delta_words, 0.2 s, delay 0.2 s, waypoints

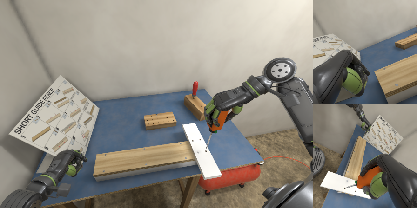R 221 372 355, -3 100 1, -100 -3 1, 26, tips -2 23 122, 21 55 122, 4 74 125, -11 79 121, -29 69 109. L -287 540 312, 28 83 48, 16 46 -88, 0, tips 21 -44 80, 17 -48 124, 6 -44 75, -10 -40 66, -22 -38 59. Base. Camera 1448, 0 63 78, 100 0 0

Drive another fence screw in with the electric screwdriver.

R right 3 down 6 near 3 tipaway 0 close 15t509544481i500500500m501478491r500491499l505497500 L left 1 tipaway 0t500500500i499500500m500501500r500500500l501500501 B500500500
